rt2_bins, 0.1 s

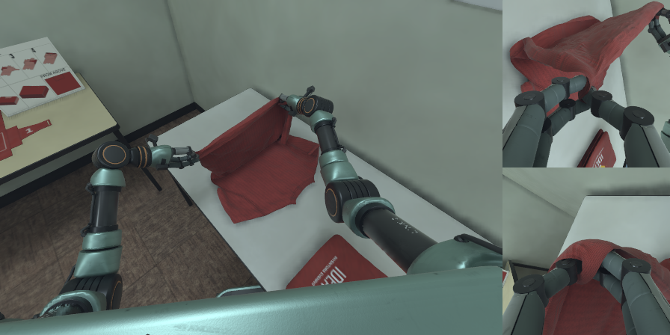R 819 -214 243, 83 24 -50, -19 -72 -66, 0, tips 0 -7 146, 12 2 147, -12 4 147. L 560 142 243, 39 -72 -57, 3 -61 79, 0, tips 0 2 145, 12 -7 147, -12 0 145. Base. Head -6 54. Camera 127 -7 767, 58 -6 -81, -10 -100 0

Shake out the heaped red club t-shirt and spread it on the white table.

0 128 128 121 128 128 128 255 128 128 128 128 128 128 128 128 128 128 128 121 128 128 128 255 128 128 128 128 128 128 128 128 128 128 128 128 128 128
